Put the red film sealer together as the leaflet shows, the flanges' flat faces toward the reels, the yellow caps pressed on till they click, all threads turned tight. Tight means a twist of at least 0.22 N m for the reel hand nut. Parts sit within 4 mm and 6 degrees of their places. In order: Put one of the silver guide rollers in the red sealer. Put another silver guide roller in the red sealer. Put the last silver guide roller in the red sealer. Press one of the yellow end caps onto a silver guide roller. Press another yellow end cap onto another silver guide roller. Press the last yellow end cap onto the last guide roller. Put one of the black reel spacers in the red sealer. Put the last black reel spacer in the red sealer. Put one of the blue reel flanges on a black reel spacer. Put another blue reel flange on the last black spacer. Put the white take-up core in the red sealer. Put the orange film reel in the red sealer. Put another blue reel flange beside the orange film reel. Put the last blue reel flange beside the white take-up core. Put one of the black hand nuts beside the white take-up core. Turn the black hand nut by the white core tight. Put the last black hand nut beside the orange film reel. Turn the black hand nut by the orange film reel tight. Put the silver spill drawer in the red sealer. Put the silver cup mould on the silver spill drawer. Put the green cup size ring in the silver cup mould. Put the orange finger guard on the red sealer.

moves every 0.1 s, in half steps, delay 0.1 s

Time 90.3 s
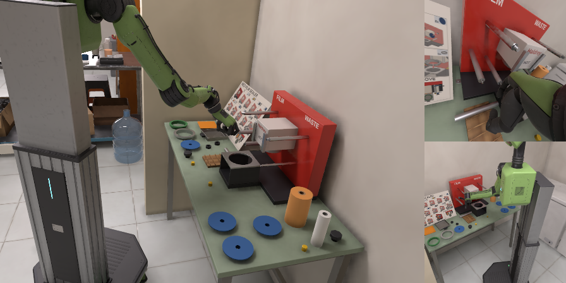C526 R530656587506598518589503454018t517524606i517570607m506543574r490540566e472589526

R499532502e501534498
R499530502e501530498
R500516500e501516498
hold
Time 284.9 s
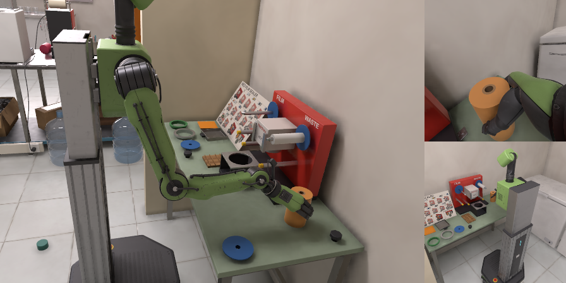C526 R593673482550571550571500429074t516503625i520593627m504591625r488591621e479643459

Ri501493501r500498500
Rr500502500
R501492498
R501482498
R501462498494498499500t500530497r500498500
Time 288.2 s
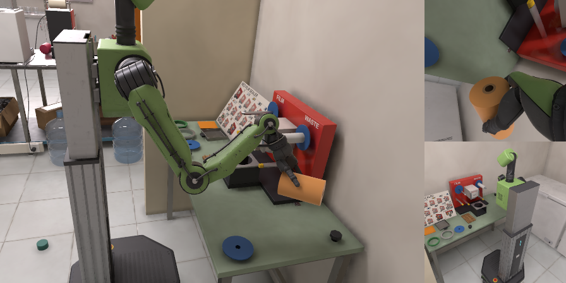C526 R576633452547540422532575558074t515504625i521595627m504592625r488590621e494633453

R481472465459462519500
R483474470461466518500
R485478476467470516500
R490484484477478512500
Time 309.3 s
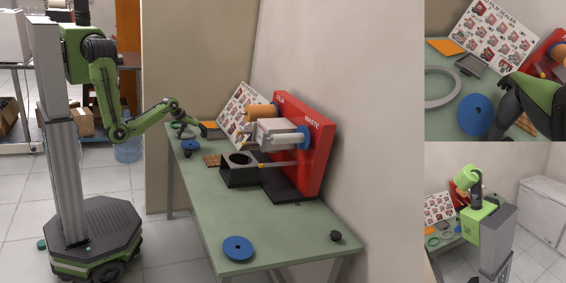C526 R487675614508600504595491530096t515480619i521614620m504614621r488615617e405650560

R492544527503496503500
R495540520504496502500
R496536509
R497530503
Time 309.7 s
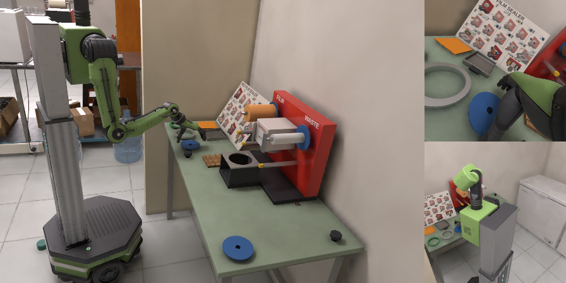C526 R486684620505600507594493533096t515480619i521614620m504614621r488615617e402651564

R497524501
R499518502500498500500
hold
R500502500500500500500
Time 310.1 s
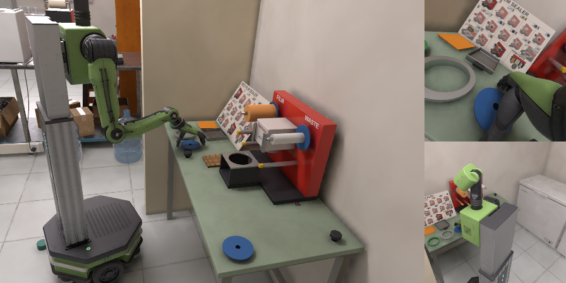C526 R485689620505600507594493534096t515480619i521614620m504614621r488615617e401651564

hold
hold
Rt500506503i500494504m500495503r500496503
hold
Rt500505503i500492504m500495503r500495503
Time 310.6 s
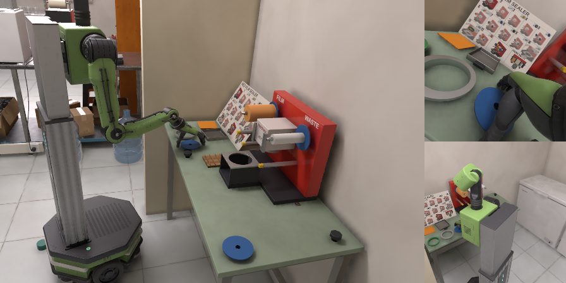C526 R485689620505600507594493534096t515483620i521611622m504611623r488613619e401651564

Rt500503502i500493503m500495502r500494502
Rt500504502m500495502r500494502
Rt500506502i500496501m500495501
Rt500506502i500497501m500495500r499494500
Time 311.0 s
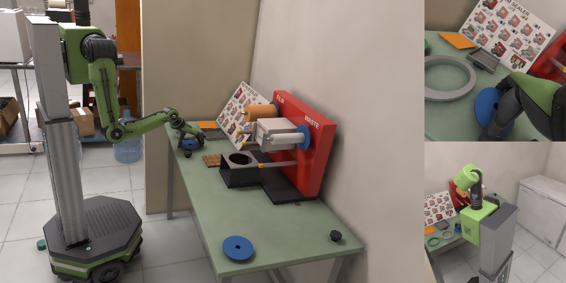C526 R485689620505600507594493534096t515486622i521604625m504605625r488605622e401651564

Rt500501500i500499500m500496500
Rt500501501i500498501m500501500r500495500
Rt500507502i500496501m500499500r500497500
Rt500512503i500495501m500498500
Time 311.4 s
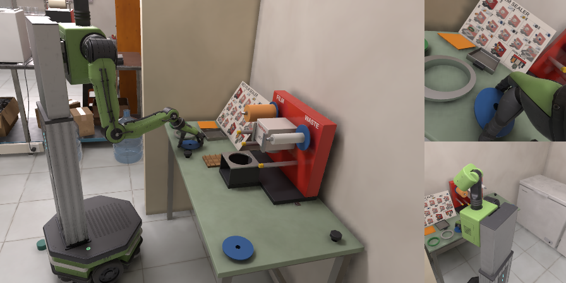C526 R485689620505600507594493534096t515486622i521602625m504603625r487599621e401651564

hold
Rt500513503i500494501m500495500r500497501
Ri499492501m500494500
hold
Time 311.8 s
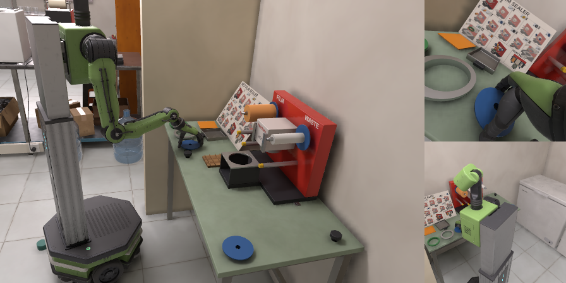C526 R485689620505600507594493534096t516489623i521601625m504602625r487599621e401651564

Rr501499500
hold
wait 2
R500502500
hold
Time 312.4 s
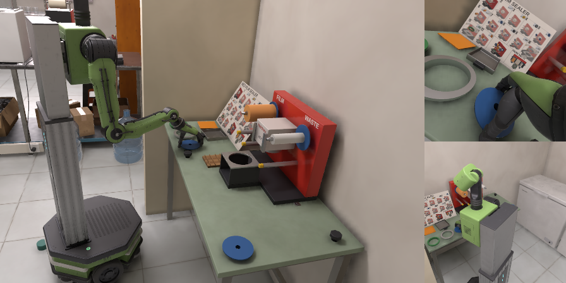C526 R485689620505600507594493534096t516488623i521600625m503601625r488598622e401651564

hold
R501492498
R501478498
R500456500
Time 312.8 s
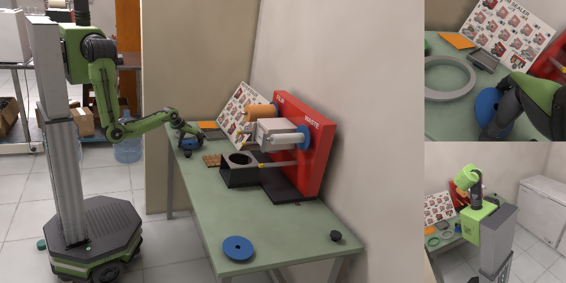C526 R485687620505600507594493534096t516488623i521600625m503601625r488598622e402651564

R492444499497500501500
R464462488494496504500
R436490477493492506500
R429504477498494504500
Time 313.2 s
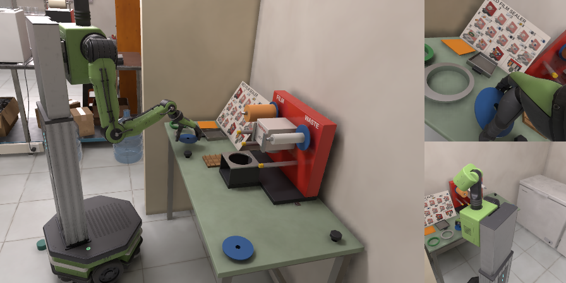C526 R478680617503600503593496537096t516488623i521600625m503601625r488598622e398651561

R441504480505498498500
R461504489506498496500
R478502495503500497500
R490502498503500499500
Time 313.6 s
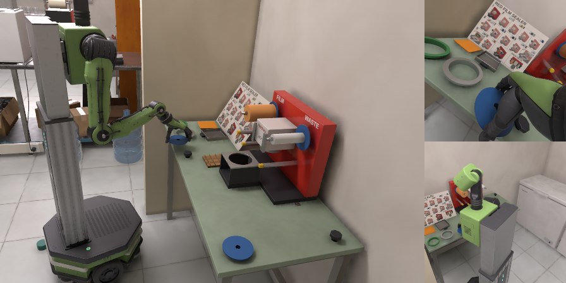C526 R469680614504600507592493538096t516488623i521600625m503601625r488598622e388650556

R497500501
hold
Rt499512503i500494501m501496501r499498500
R500500500
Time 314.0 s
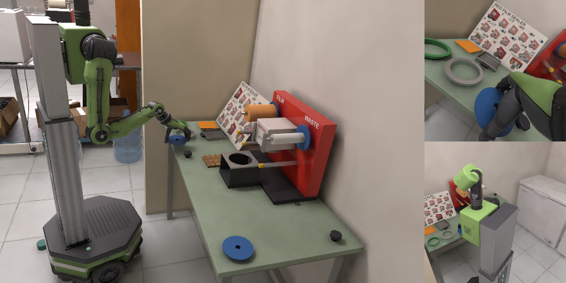C526 R468680614505600508592493538096t516488623i521600625m504601625r488598622e388650556

hold
hold
hold
R505512502496496500500
R509522504491490500500
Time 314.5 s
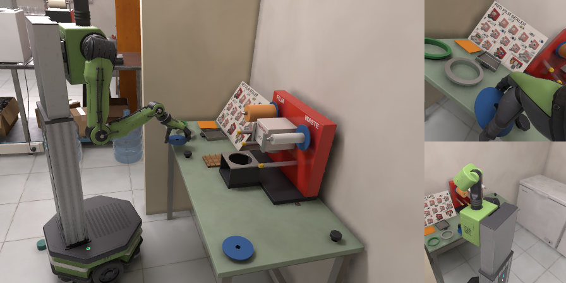C526 R469681614504600506592493539096t515488623i521600625m504602625r487598621e388650556

R506524505494492499500
R504524502496496498500
R500522500498498499500
R500518500
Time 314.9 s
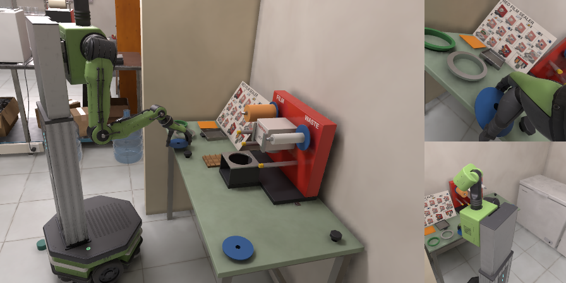C526 R470687615505600503590494543096t515488623i521600625m504602625r487598621e389650557

R500514500500500500500
R500510500
hold
hold
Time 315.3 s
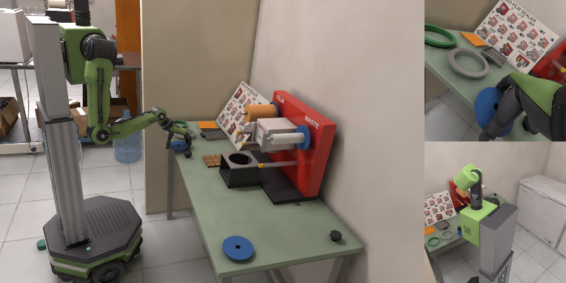C526 R470689615505600503590495543096t515488623i521600625m504602625r487598621e388650557

R499500502
hold
R500500500
hold
Rt500506502i500497501m500498500r500499500
Rt499500500i500499500m500499500r500500501
Rt500499499i500501500m500502500r500502500
Rt500498498i500502500m500503500r500503500
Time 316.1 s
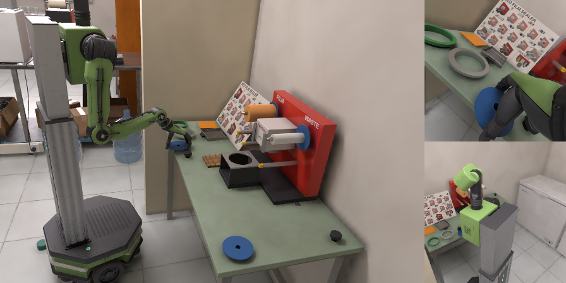C526 R470689615505600503590495543096t515486622i521601625m504602625r487599622e388650557

Rt500497498i500503500m500504500r500504500
Rt500493496i500509497m500509497r500511498
Rt500496498i500509496r500511496
Rt500499500i500506497
